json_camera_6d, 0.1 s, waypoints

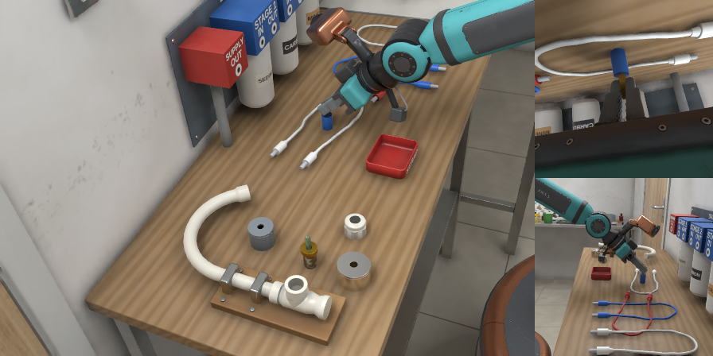R 116 -141 1184, -56 32 77, -48 63 -61, 6. Camera 755, -11 -74 -67
{"arm": {"position": [0.116, -0.141, 1.184], "rotation": [0.681, 0.706, 0.196, -0.477, 0.630, -0.613], "gripper": 0.006}}

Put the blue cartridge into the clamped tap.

{"arm": {"position": [0.114, -0.155, 1.170], "rotation": [0.680, 0.706, 0.196, -0.479, 0.630, -0.611], "gripper": 0.000}}
